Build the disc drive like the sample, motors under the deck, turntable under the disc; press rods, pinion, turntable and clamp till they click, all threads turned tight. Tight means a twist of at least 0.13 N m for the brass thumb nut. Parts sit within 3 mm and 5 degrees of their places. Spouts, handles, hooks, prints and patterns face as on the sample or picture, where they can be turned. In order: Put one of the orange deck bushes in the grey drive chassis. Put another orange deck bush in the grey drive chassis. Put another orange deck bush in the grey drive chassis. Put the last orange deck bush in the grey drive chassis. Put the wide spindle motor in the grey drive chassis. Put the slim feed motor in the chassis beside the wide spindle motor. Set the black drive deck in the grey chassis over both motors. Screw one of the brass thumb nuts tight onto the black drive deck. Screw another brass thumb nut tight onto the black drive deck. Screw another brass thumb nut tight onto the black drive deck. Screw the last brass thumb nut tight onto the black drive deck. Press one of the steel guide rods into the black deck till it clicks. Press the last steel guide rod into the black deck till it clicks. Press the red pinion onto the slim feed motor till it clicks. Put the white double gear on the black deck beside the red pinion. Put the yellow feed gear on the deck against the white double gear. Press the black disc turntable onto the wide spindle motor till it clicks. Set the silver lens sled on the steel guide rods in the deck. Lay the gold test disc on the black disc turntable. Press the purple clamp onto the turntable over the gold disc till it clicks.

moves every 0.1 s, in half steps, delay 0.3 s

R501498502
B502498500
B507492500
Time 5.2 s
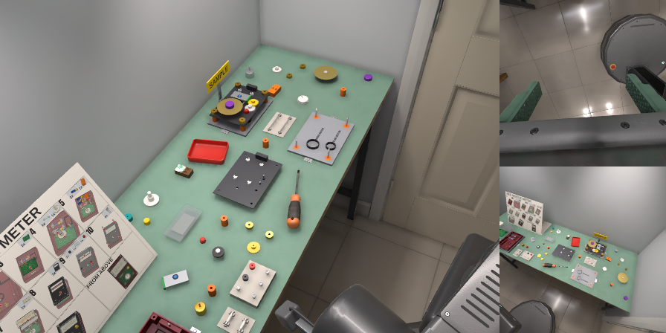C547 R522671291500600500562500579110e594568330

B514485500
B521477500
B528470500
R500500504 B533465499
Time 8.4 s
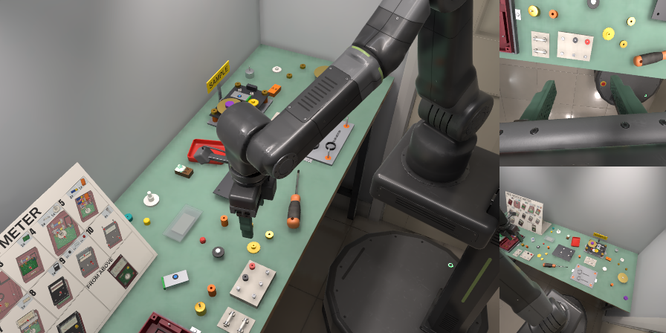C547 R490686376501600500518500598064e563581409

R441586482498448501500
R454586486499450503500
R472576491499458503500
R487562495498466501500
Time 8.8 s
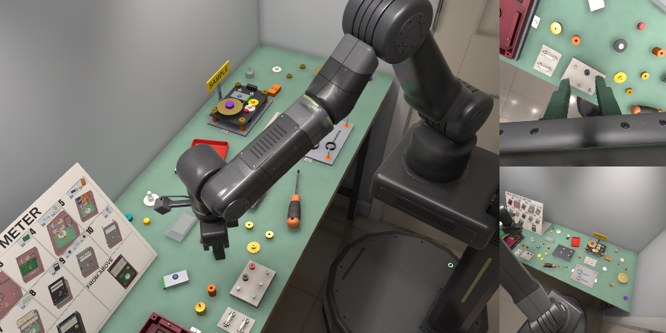C547 R473704371501600500479500598032e546596400

R495542498498480501500
R500526500500492500500
hold
R503502501501498502500
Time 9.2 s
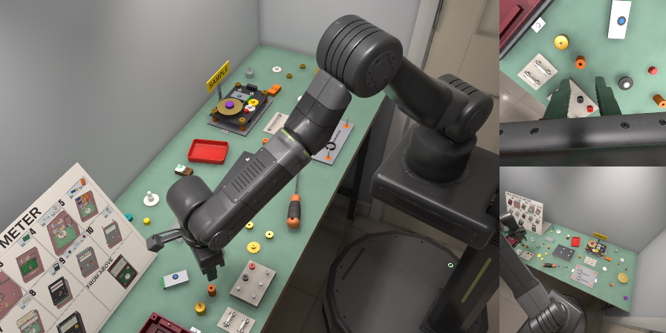C547 R469718370500600500455500589032e539605396

hold
hold
hold
hold
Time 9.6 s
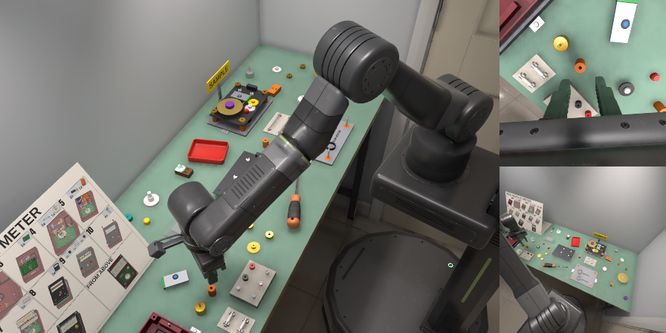C547 R469720370500600500453500588032e539605396

hold
R503496501
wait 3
R501512497
R501526497
R501538497
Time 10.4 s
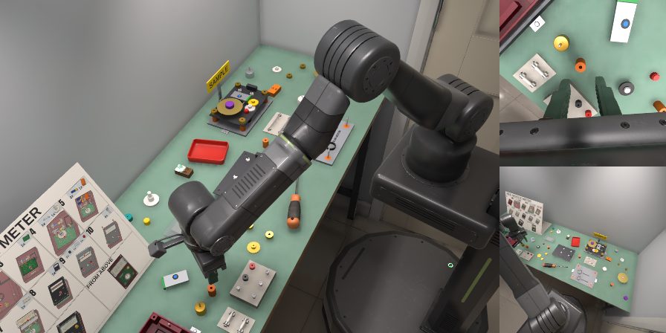C547 R469719370500600500453500588032e539605396

R501542497
R501546497
R502542499
R503532501
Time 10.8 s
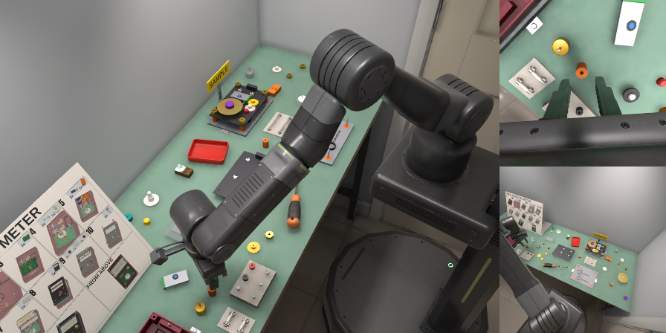C547 R469727369500600500453500588032e536610394

R501518502
R501508502
hold
hold
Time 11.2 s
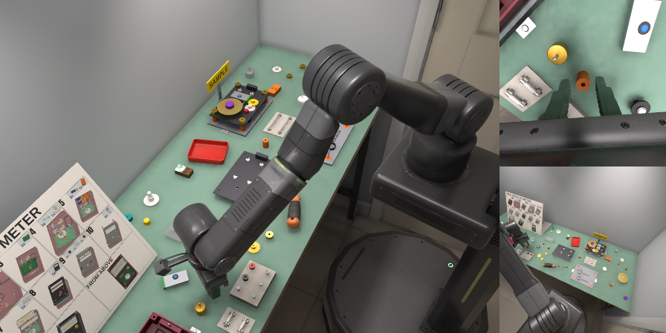C547 R469735368500600500453500588032e534614392

R503498501500500500480
hold
hold
hold
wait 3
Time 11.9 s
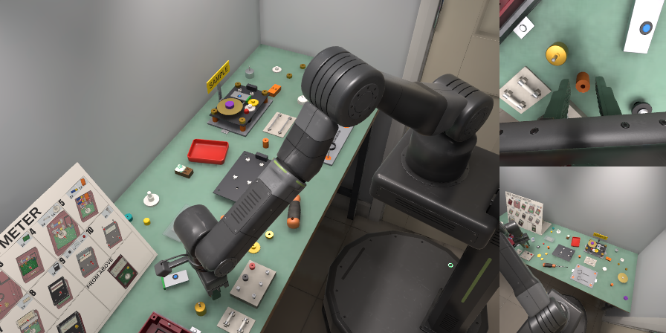C547 R469735368500600500453500588019e534614392

R501498502500500500494
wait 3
R502486499
R504468503
R510440511
R518422525
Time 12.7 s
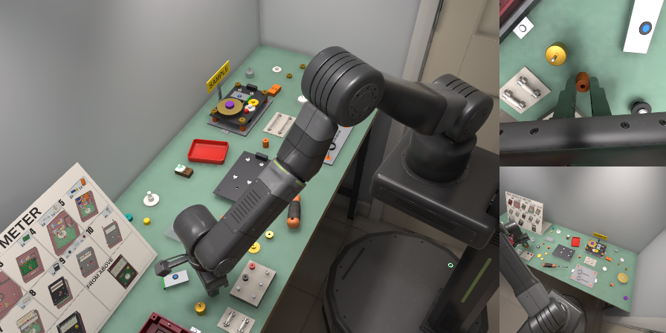C547 R469735369500600501453500588017e534614392

R538422548
R556438571
R568462588
R571482595
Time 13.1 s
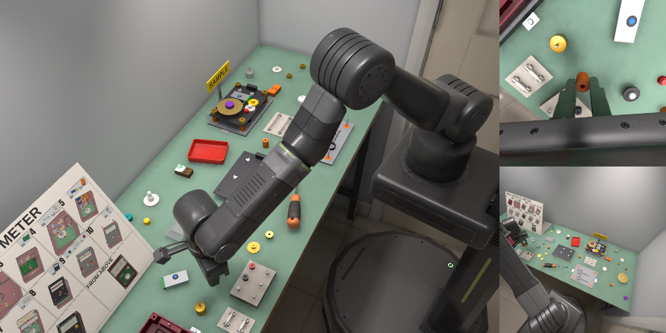C547 R472721372500600500453500588017e541601398

R573494594
R574498596
R574500596
R574500596
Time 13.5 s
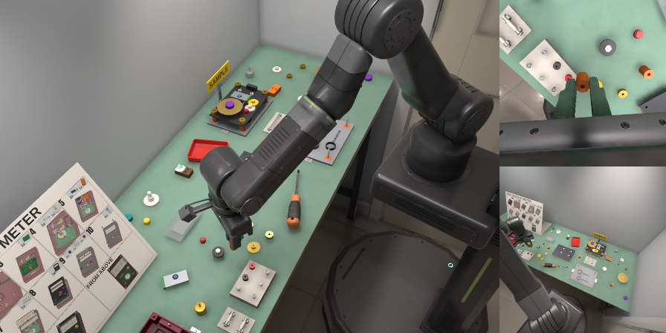C547 R486714391500600500453500588017e550588409

R574498596
R574498596
R574500596
R573500594
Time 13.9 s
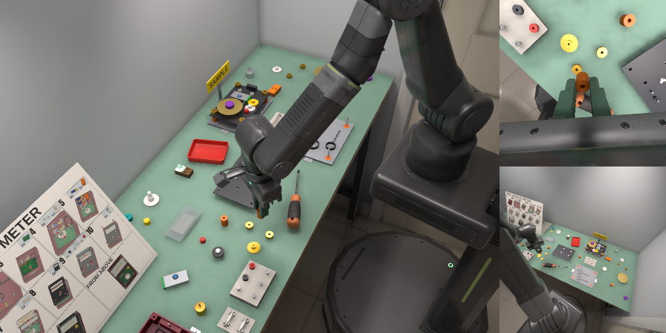C547 R502714412500600500453500588017e558580420

R573498594
R574498596500500500500
R574500596
R574500596
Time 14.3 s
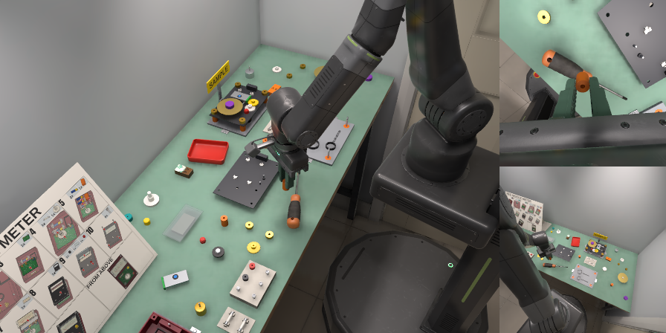C547 R518714433500600500453500588017e564574431

R572500592
R568502588
R555506574
R542510557
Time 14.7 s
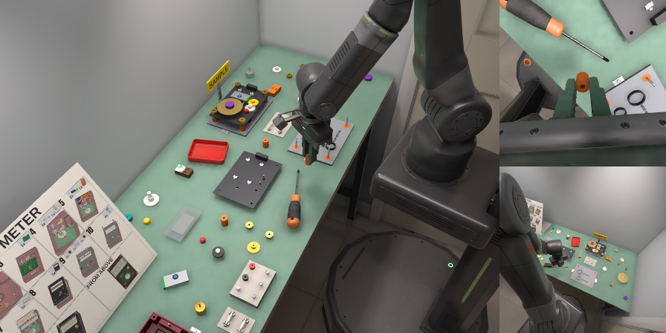C547 R535714454500600499453501588017e570571441

R529512537
R516512521
hold
hold
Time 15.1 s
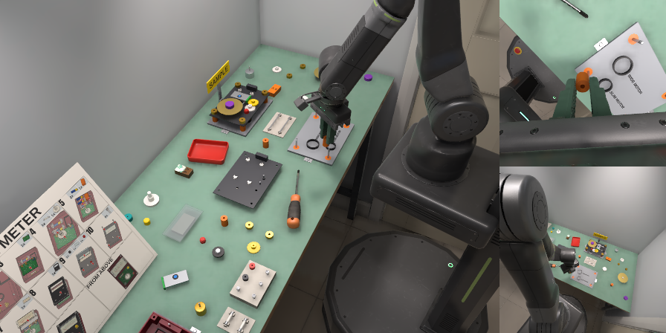C547 R546716468500600499453500588017e571571449

hold
R500500500
R501502502
R501510502
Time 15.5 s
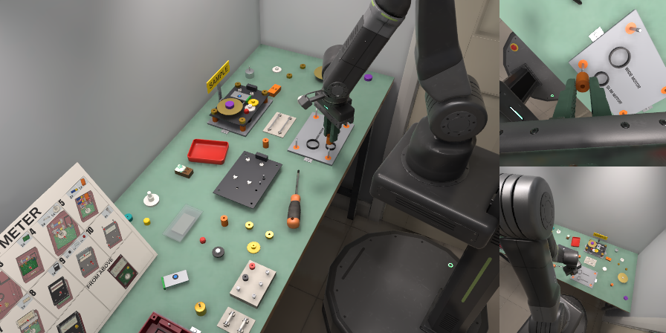C547 R547717470500600500453500588017e570571450

R504518503
R504524503
R501524502
R502520499
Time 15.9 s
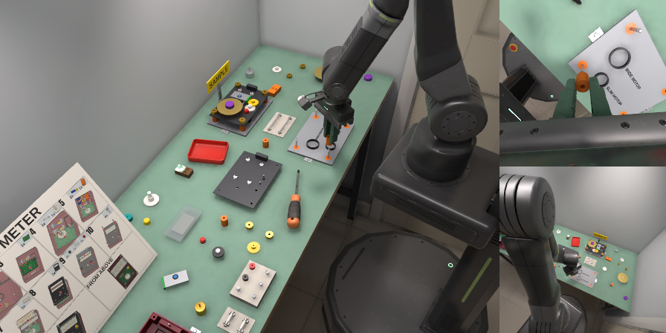C547 R547720470500600500453500588017e567573450

R502516499
R502520499
R500528500
R500532500
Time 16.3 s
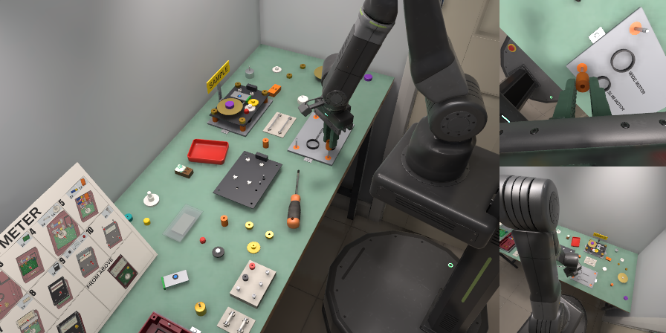C547 R547724470500600500453500588017e560576452

R500532500
R501524502
R501516502
hold
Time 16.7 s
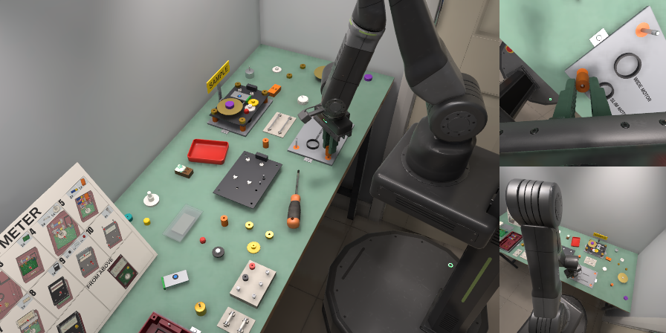C547 R547731470500600500453500588017e551582453

R500502500
hold
hold
R500500500500500500510
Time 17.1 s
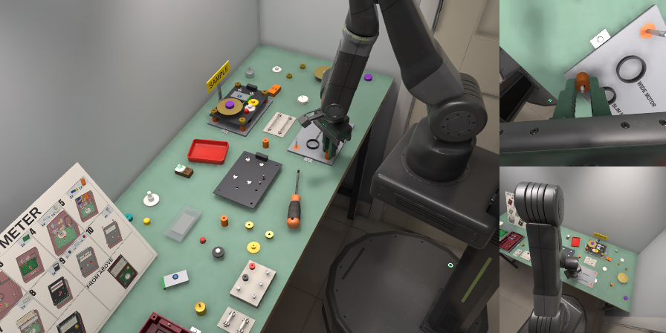C547 R547733470500600500453500588017e548583454

R500500500500500500508
hold
hold
R503500501
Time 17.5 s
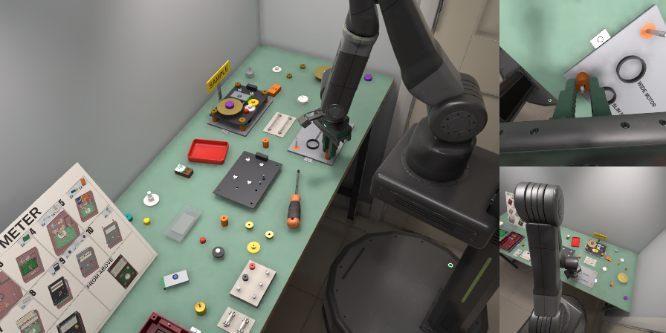C547 R547733470500600500453500588026e548583454

hold
hold
hold
hold
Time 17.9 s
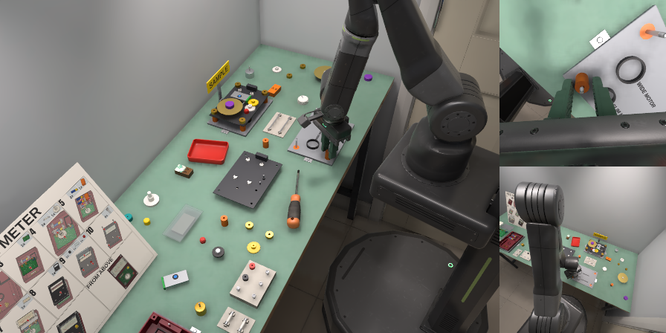C547 R547733470500600500453500588025e548584454

hold
R502486499
R500470500
R493456503
R479448508
R449454519500502500500
R419468529500502500507
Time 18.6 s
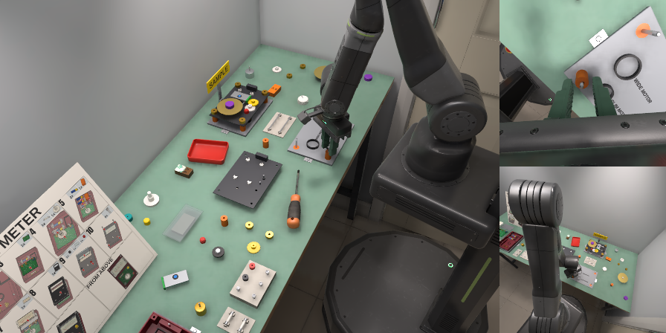C547 R547728471500600500453500588025e556579453

R398484537
R393494539500502500500
R396500538
R403502534500502500500
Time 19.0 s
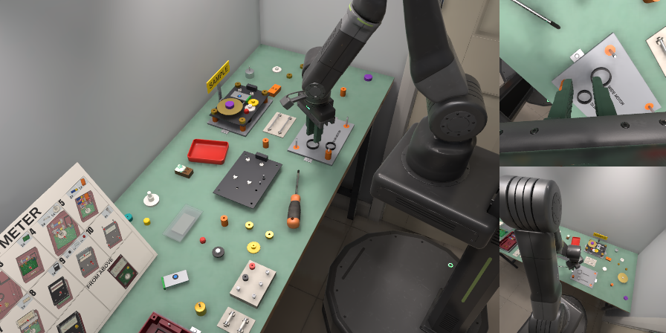C547 R530720476500600500454500589032e559577454

R419506529
R438510523
R462510513
R481510507
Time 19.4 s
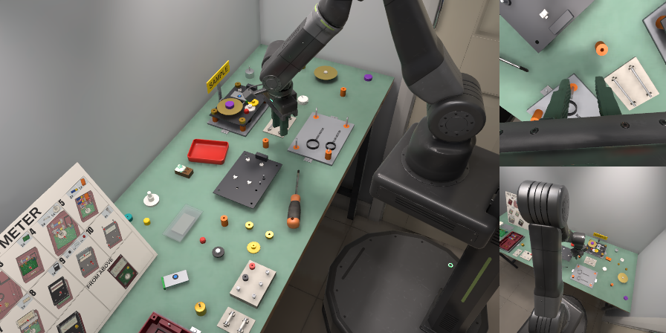C547 R509721484501600500455501589032e549583458

R493506503
hold
hold
hold
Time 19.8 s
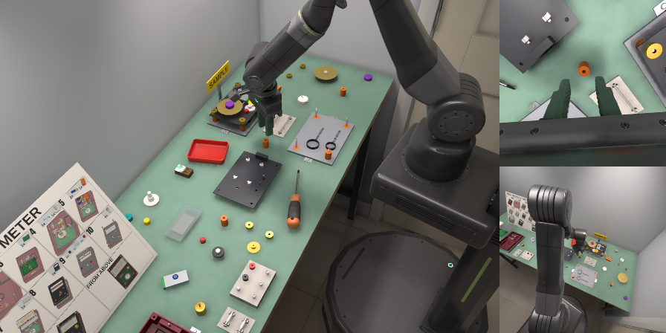C547 R503723486501600500455501589032e545587459

hold
hold
R504498498
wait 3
R502510499
R502520499
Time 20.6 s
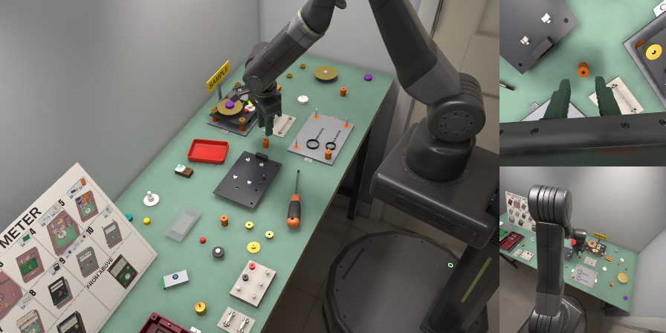C547 R503723486500600500455500589032e545587459

R503532501
R503538501
R502538499
R502534499
R502526499
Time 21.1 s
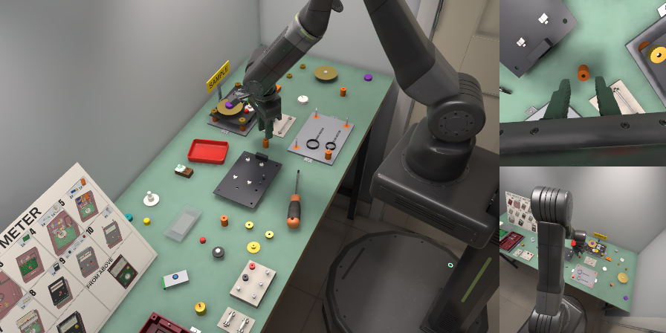C547 R503729486501600500455500589032e541591460

R503516501
hold
hold
R502500499500502500480
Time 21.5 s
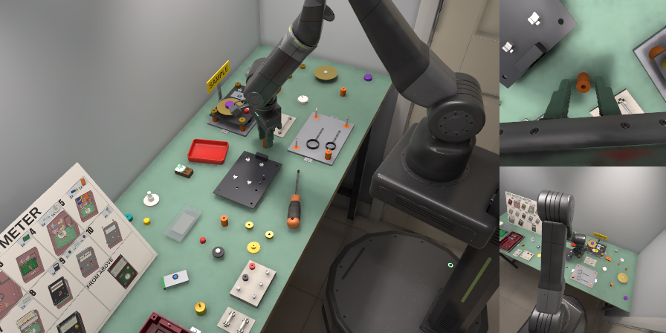C547 R503736486501600500455500589032e536595461

hold
hold
hold
hold
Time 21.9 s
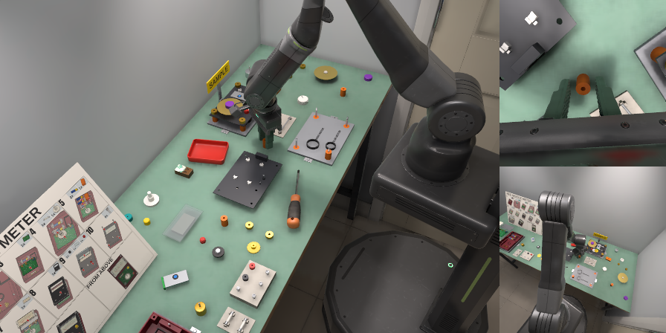C547 R503736486501600500456500590032e536595461

hold
R502498499500500500494
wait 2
R503484501
R504466500
R514440498
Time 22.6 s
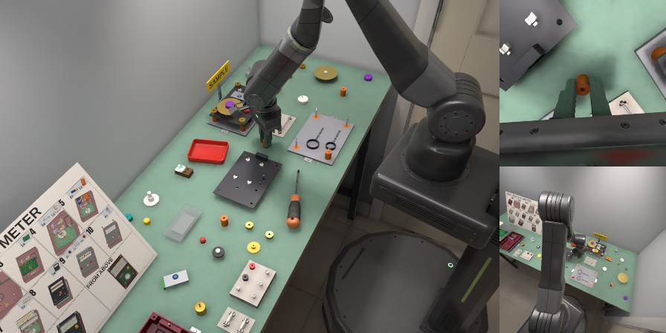C547 R503736486501600500456500590017e536595461

R529424495
R557434491
R580460487
R582486486
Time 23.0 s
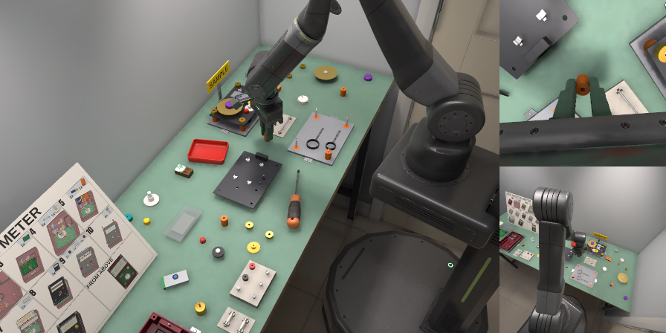C547 R506725486500600500456500590017e545586459

R571504487500500500500
R547512491
R524512495
R510508498
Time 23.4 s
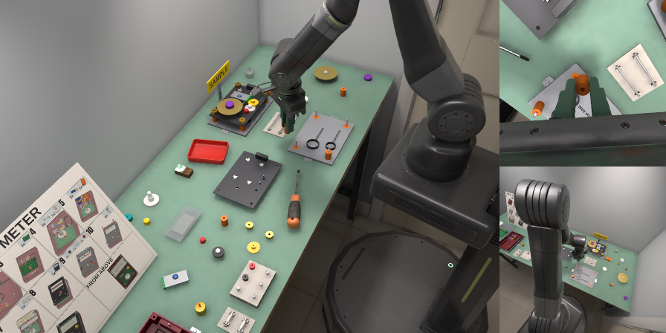C547 R522720483500600500456500590017e556579457

hold
R502500499
hold
R502500499
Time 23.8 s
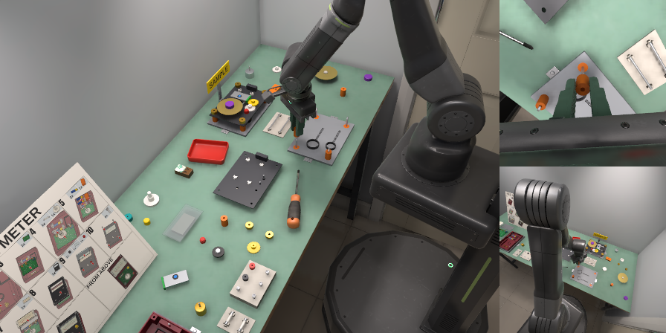C547 R525722482500600500456500590017e555579457

R502506499
R503514501
R503514501
R500514500
R500520500
R502528499
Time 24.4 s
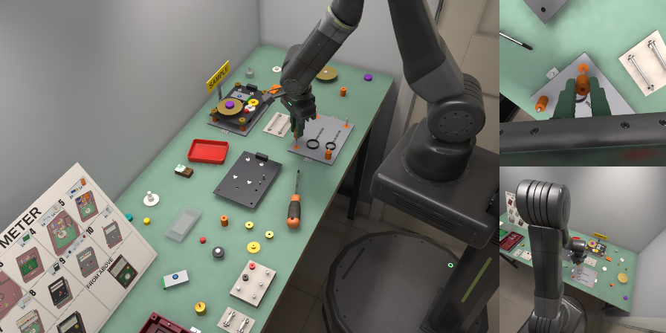C547 R526724482501600500456500590017e553581458

R502532499
R502532499
R503524501
R503516501
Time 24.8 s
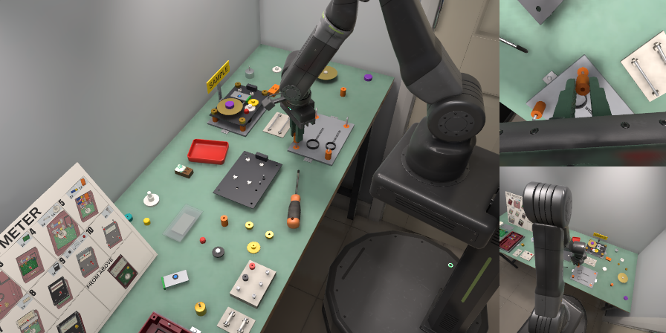C547 R525730482500600500456500590017e547585459

hold
hold
hold
hold
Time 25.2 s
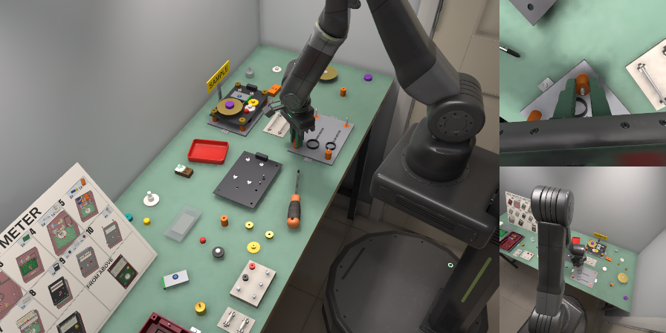C547 R525734482500600500456500590017e544588460

R502500499500500500510
R502500499500500500508
hold
hold
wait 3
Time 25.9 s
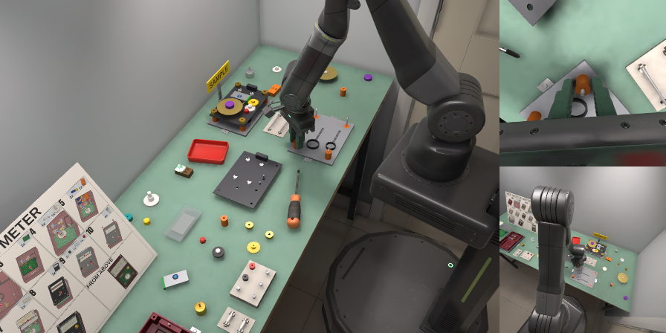C547 R525735482500600500456500590025e544588460

hold
R502486499
R503468501
R507450506
R514442516
R534450544
R552466573500500500507
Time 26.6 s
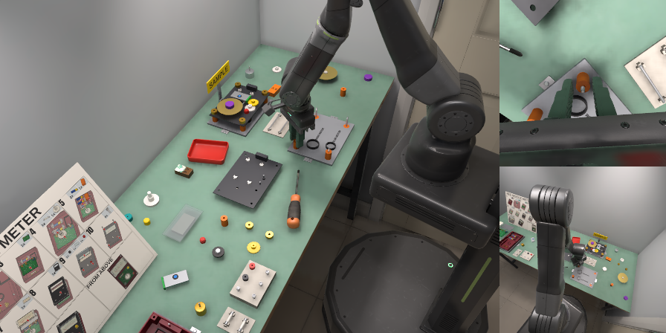C547 R526730482500600500456500590025e550583459

R564480589
R569490596500498500500
R571498599
R572500601
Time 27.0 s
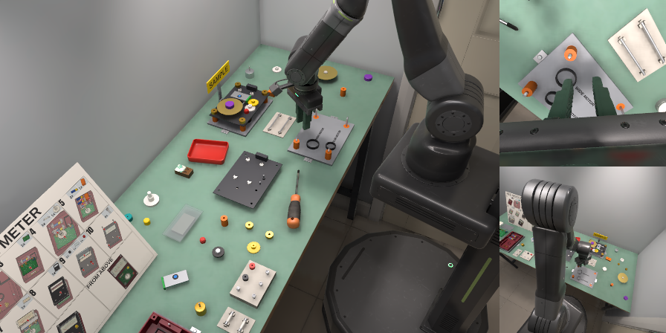C547 R534721494500600500456500590025e561578466

R571500599
R571500599
R570502597
R565504591
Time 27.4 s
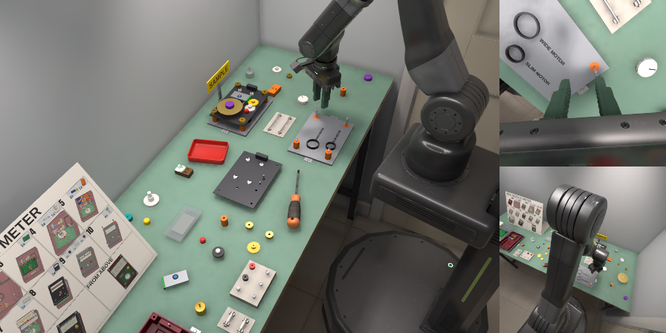C547 R549720516500600499455501589032e569579480

R554508576502498499500
R543510559
R529512539
R515510522
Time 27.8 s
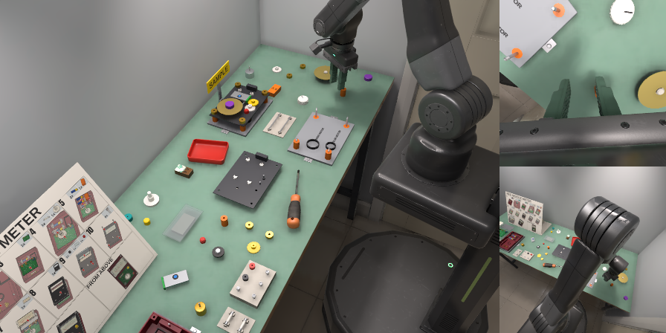C547 R564720536500600499455501589032e576582493

R505506506
hold
hold
hold
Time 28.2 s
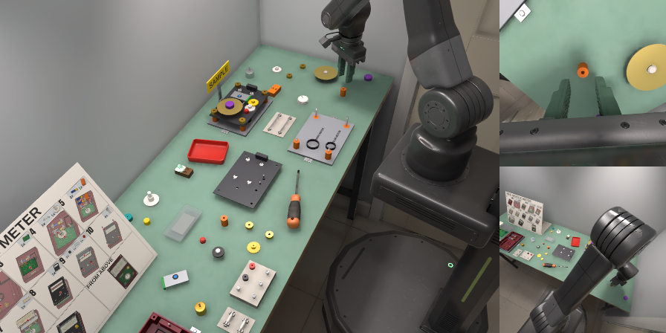C547 R569723544500600499454501589032e577584498

hold
hold
R498498496
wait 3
R501510497
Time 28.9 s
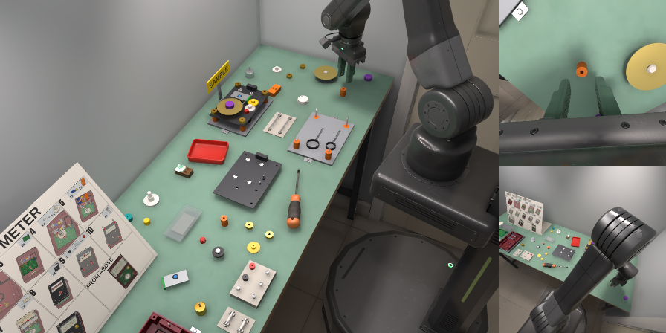C547 R569723543500600500454500589032e577584498

R500522496
R500532496
R503538496
R503538496
R501536497
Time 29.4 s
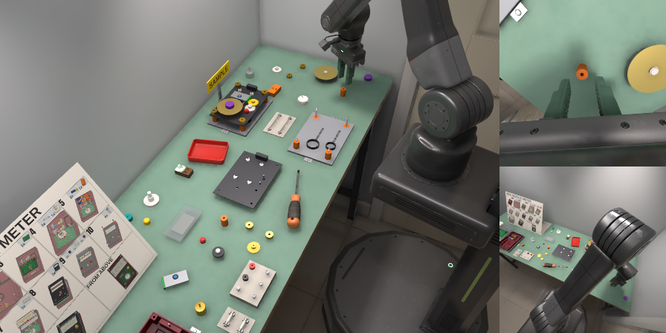C547 R569726543500600500454500589032e575587501

R499526498
R499514498
R501506497
hold
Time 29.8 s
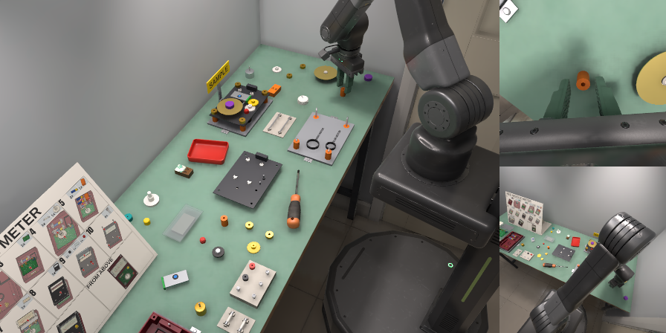C547 R569735543500600500454500589032e572592506

hold
R502498499500500500480
hold
R501498497
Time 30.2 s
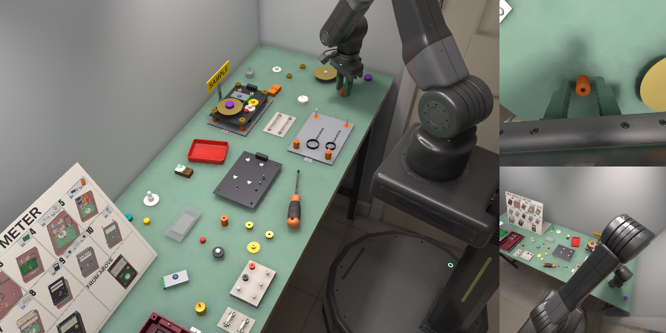C547 R569736543500600500454500589032e572593506

hold
hold
hold
hold
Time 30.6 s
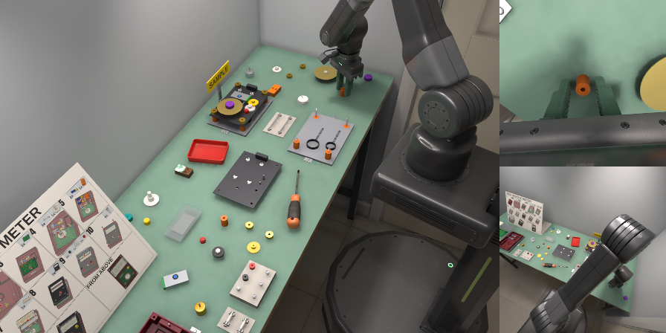C547 R569736543500600499454500589017e572593506

R499498498500500500494
hold
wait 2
R501484497
R502466495
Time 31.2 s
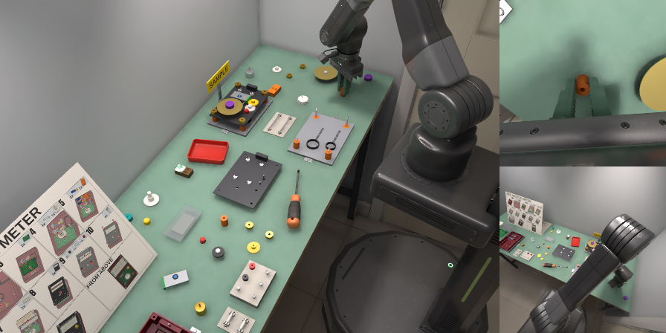C547 R569736543500600499454501589017e572593506

R501442478
R497426457
R493436424
R491458396
R491480383500500500500
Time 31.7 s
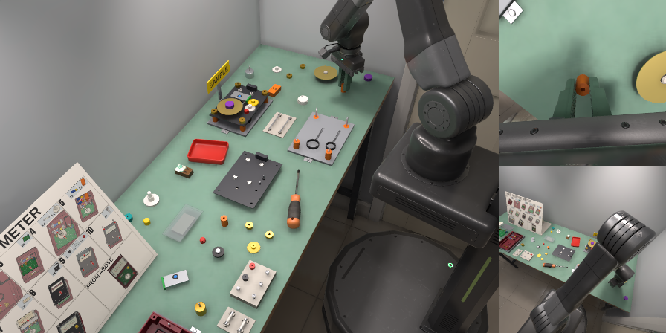C547 R568727540500600500454500589017e576584496

R492494384
R493504401
R495510423
R496512449
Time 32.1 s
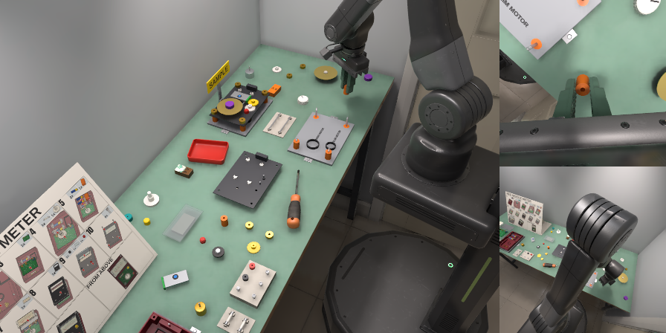C547 R567719518500600500454500589017e576576480

R498512472
R499508489
hold
hold
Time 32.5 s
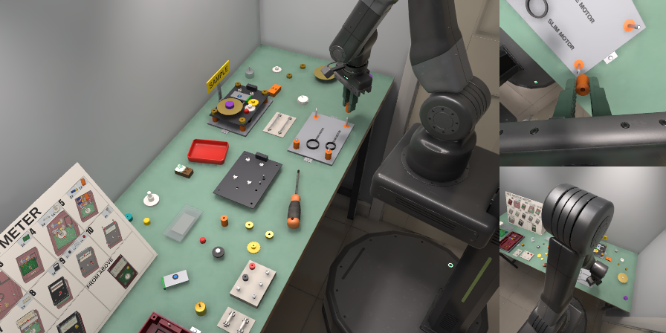C547 R565721503500600500454500589017e573575475

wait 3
R500500500
hold
hold
R502500499
hold
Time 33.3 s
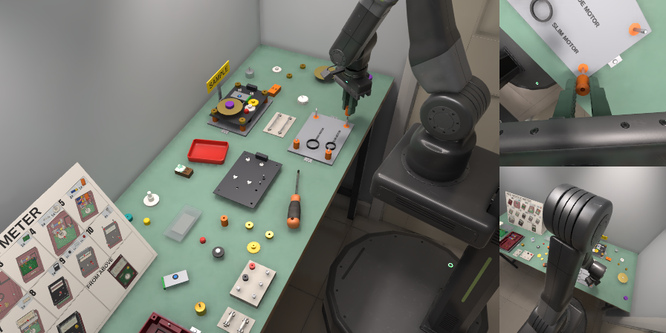C547 R565722503500600500454500589017e572575475

R502502499
R500508500
R500512500
R500514500
R502514499
R502520499
